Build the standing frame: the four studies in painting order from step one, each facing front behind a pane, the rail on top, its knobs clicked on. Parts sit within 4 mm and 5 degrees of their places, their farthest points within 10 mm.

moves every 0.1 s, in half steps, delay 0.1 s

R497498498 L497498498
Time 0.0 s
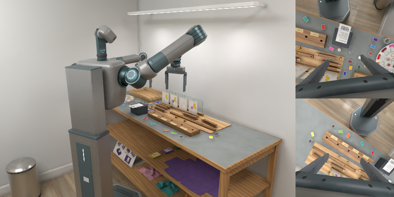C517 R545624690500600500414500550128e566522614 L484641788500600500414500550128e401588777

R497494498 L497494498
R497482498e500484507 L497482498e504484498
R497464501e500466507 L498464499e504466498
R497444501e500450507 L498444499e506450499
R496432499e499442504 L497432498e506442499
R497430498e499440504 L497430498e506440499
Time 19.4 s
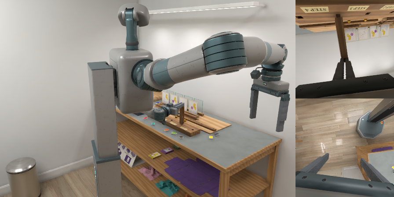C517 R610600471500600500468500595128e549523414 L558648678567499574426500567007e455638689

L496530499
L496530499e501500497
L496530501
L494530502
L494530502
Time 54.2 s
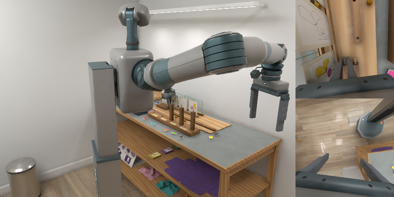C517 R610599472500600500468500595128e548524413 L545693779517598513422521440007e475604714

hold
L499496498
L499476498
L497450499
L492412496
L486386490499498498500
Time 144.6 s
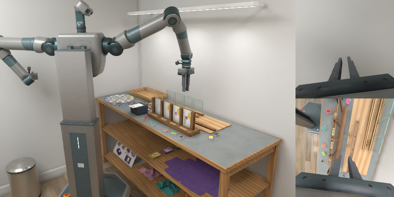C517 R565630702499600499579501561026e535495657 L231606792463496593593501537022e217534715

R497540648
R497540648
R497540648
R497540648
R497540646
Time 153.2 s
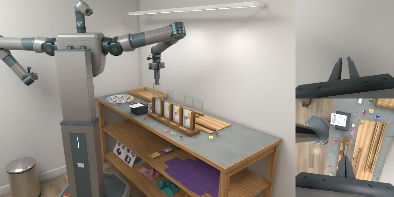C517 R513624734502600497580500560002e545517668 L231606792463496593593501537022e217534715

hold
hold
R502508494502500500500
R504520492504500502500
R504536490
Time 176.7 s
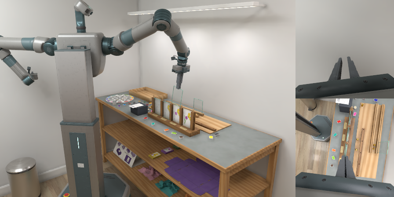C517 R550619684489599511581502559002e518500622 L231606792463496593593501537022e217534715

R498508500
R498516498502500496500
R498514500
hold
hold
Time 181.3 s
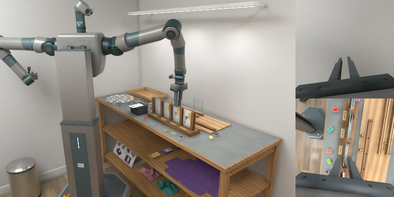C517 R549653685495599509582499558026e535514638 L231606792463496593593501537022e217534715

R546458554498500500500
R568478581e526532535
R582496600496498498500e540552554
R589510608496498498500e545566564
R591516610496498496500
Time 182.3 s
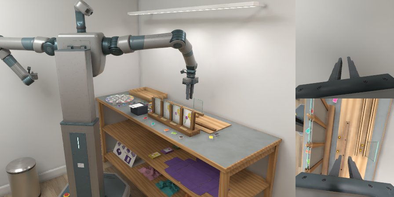C517 R577650719497600503581501559026e545530656 L231606792463496593593501537022e217534715

R591518608496498494500
R589516606
R584514600496498496500
R570512583
R553508562498498496500
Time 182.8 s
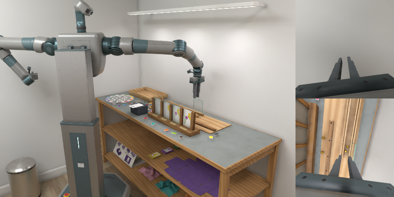C517 R595654740498600501580501560026e549546677 L231606792463496593593501537022e217534715

R532504537
hold
hold
hold
hold
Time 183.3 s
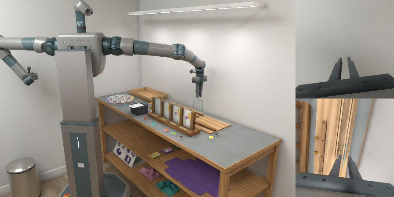C517 R600655747500600500579500561026e549553688 L231606792463496593593501537022e217534715

hold
hold
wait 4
R496512500
R496526500
R496536500
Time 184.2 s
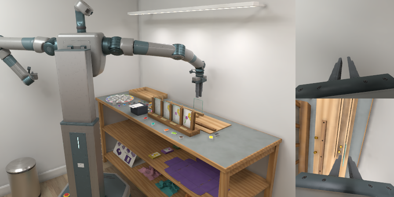C517 R600656747500600500579500561026e549553688 L231606792463496593593501537022e217534715

R498534498
R498524498
hold
hold
hold
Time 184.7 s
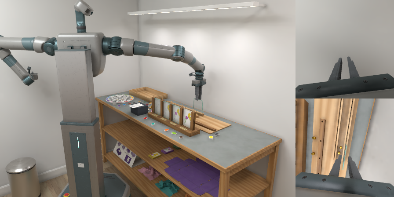C517 R600662747500600500579500561026e548556690 L231606792463496593593501537022e217534715

R498498498500500500474
hold
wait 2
R500496498
R500484498
R500470498
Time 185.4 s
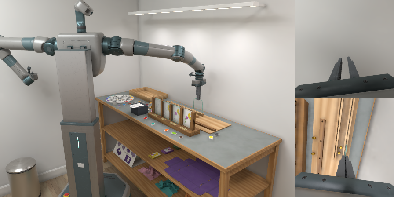C517 R600662747500600500579500561002e548556690 L231606792463496593593501537022e217534715

R498456498
R498444498
R496418496
R493394486
R480388455
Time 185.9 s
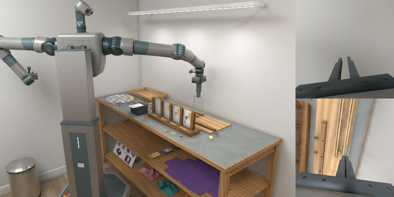C517 R600654747500600500579500561002e549553687 L231606792463496593593501537022e217534715

R468396420498502500500
R453416388e490420371
R446432371
R442442363498500500500
R440448359
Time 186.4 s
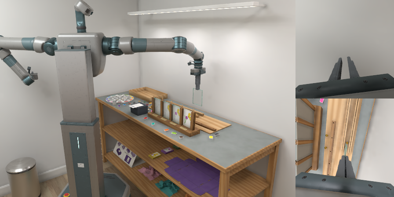C517 R594635733501600499580499560002e548538667 L231606792463496593593501537022e217534715

R440448359496502500500
R440448359e445424379
R438448359496502500500e439428383
R440448359e431432385
R440448359498500500500e425434391
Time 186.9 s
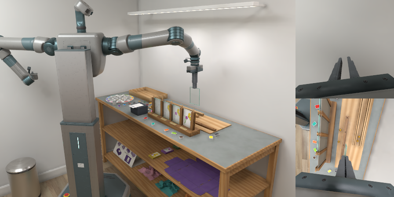C517 R583625706502600498580499560002e539523642 L231606792463496593593501537022e217534715

R440448359498502500500e417436392
R440448359496502500500e411440396
R438452365
R435466385
R434482409498500500500
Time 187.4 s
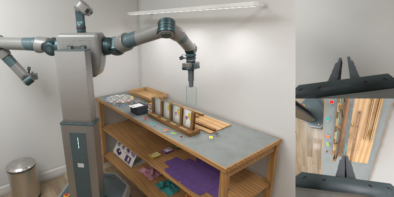C517 R572615678504600496581499559002e523510621 L231606792463496593593501537022e217534715

R449504442
R465522466
R485534485
R494536494
R500528500
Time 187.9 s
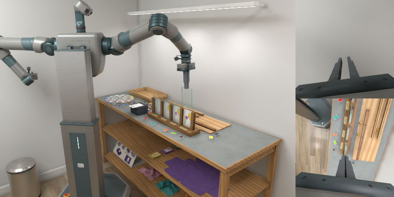C517 R562616666504600495581500559002e513506613 L230606792463496593593501537022e217534715

hold
R500504500
hold
hold
R500502500
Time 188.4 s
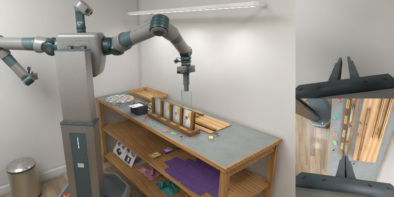C517 R562619666504600495581500559002e514507613 L231606792463496593593501537022e217534715

R502506500500496500500e502510498
R502510500
R502510500500496500500
R500510500
R496508504
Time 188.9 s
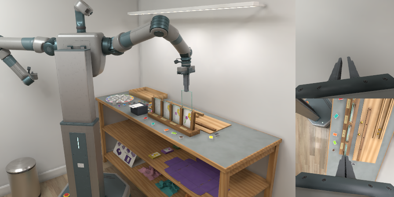C517 R562620666504600495580500560002e515509613 L231606792463496593593501537022e217534715

R500498500
hold
hold
hold
hold
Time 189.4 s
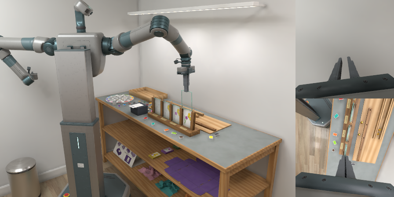C517 R562621666504600495579500561002e515509613 L231606792463496593593501537022e217534715

hold
R498488500500502500500
R498478500
R498484500502504500500
R496498500
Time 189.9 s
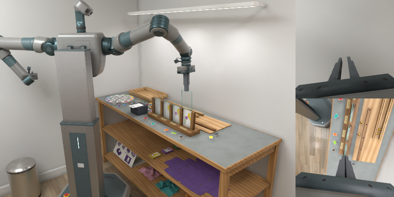C517 R563619666504600495580500560002e514508613 L231606792463496593593501537022e217534715

R498508500
hold
hold
hold
hold
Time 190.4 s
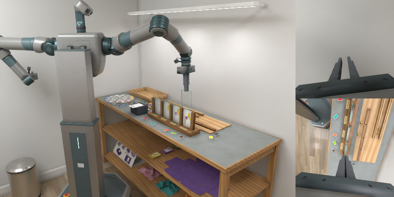C517 R562619666504600496580499559002e514508613 L231606792463496593593501537022e217534715

hold
hold
hold
R500500502
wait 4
R502500496
R504502494
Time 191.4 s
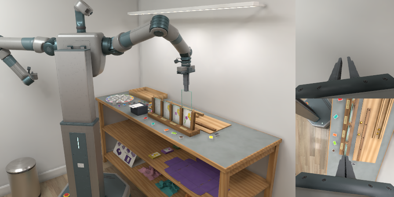C517 R562620666504600496580500559002e514508613 L231606792463496593593501537022e217534715

R506504492
hold
R502506498
R500508500
R498508504
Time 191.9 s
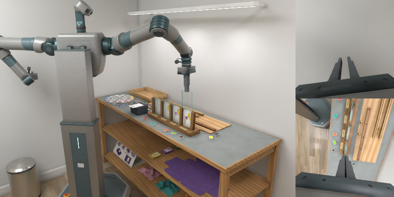C517 R563620665504600496581499559002e514508613 L231606792463496593593501537022e217534715

R494508506
R494506508
R494508506
R498508504502500502500
R500510498504500504500
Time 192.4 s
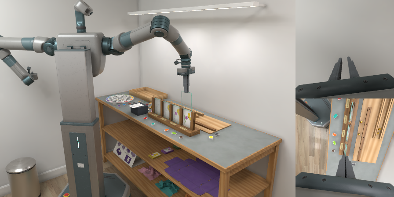C517 R562622666504600496581499559002e515509613 L231606792463496593593501537022e217534715

R504508494506500504500
R504508492506500504500
hold
hold
hold
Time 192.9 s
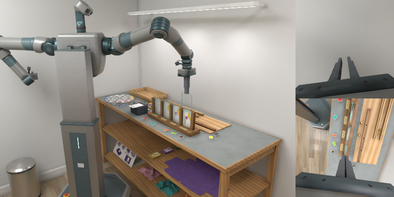C517 R563624665501600499581500559002e515511612 L231606792463496593593501537022e217534715

hold
R502508496502500502500
R504520494504500504500
R504534492
R504548494504500502500e512532501
R502566496e518538505
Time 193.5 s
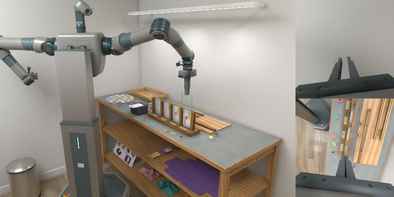C517 R563626665500600500581500559002e516513612 L231606792463496593593501537022e217534715

R502580498e526546511
R500590500
R500592502
R500586500
R498576500
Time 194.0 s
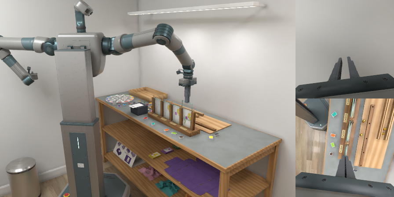C517 R564642664499600501581500559002e520521614 L231606792463496593593501537022e217534715

R498558500
R498540500e514524511
hold
R498510500500500500524
hold
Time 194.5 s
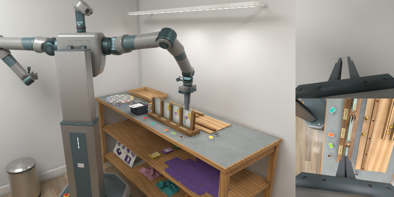C517 R564653664499600501581500559002e524526618 L231606792463496593593501537022e217534715

R500500500
hold
R500494500
R500476502
R504456510
R514446545
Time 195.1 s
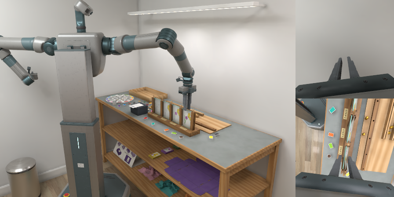C517 R564653664499600501581500559026e524526618 L231606792463496593593501537022e217534715

R528454583500500500520e528498537
R541482618e553520566
R546514632e570542591
R544554628e575550607
R541588614498500500500e575560619
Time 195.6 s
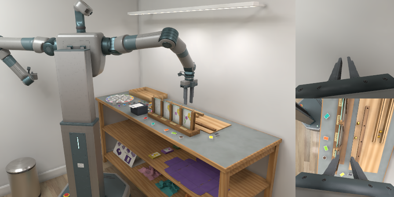C517 R569646679499600501581500559046e530527625 L230606792463496593593501537022e217534715

R534612598e570564629
R530624587e562564633
R526630579e556562643
R527626575500498496500e545560648
R523608563e534552636
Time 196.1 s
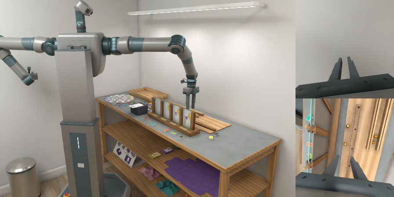C517 R576667700498600500581501559046e544539650 L231606792463496593593501537022e217534715

R518584547
R511550529
hold
hold
R500500498
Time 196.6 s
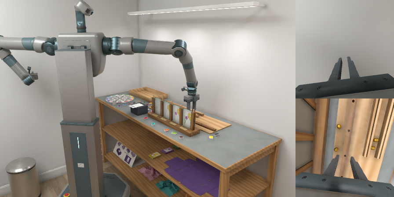C517 R579683709500600500580500560046e548547670 L231606792463496593593501537022e217534715

hold
hold
R500514500
R500528502
R498540502
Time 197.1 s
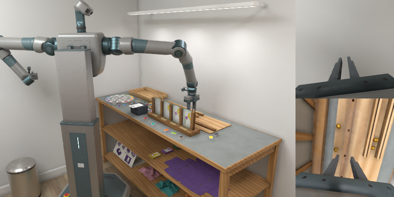C517 R579684709500600500580500560046e548547671 L231606792463496593593501537022e217534715

R500544500
R500540500
R500534498
hold
R500510498
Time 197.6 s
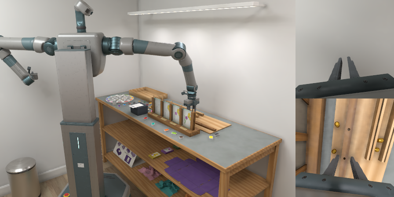C517 R579692710500600500580500560046e549552678 L231606792463496593593501537022e217534715

hold
hold
hold
R498498500500500500460
R498498500500500500460
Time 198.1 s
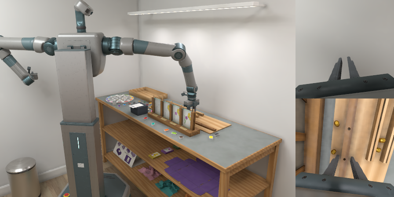C517 R579694710500600500580500560046e549553680 L231606792463496593593501537022e217534715

R498498498500500500463
hold
R500494498
R498478498
R496456498
R482426495
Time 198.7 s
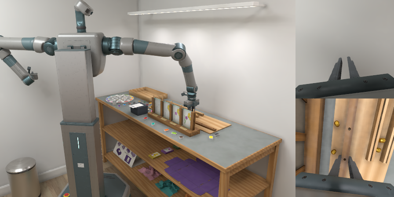C517 R579693710500600500580500560028e549552679 L231606792463496593593501537022e217534715

R464402490
R441388485
R421386480
R409388476
R405392478
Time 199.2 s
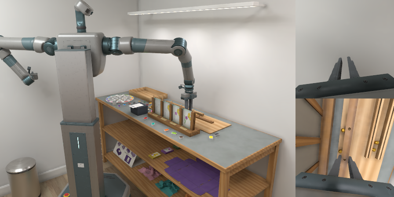C517 R572676708500600500580500560028e547542661 L231606792463496593593501537022e217534715

R405392476500502502500
R405394478
R403394476
R405398476
R415408478
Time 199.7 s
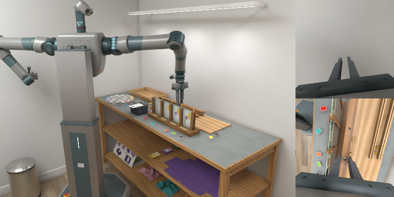C517 R554655704501600500581499559028e540530642 L231606792463496593593501537022e217534715

R429426483
R447458488
R464488490
R480514495
R492526498e506512504
